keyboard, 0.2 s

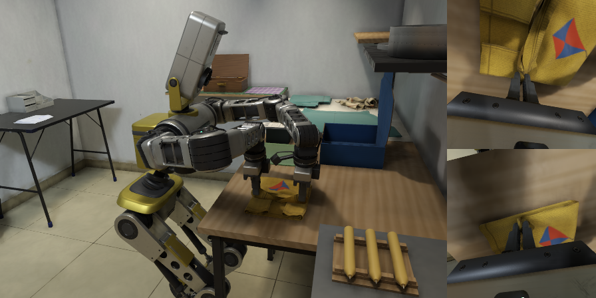R 87 506 997, 6 99 16, 32 -17 93, 7. L 223 507 947, 2 99 17, 32 -17 93, 8. Base. Camera 1307, -1 34 94, 100 4 0

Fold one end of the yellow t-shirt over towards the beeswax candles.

R> a2 f1 s4 k1 L> a1 f1 s4 k1 x1
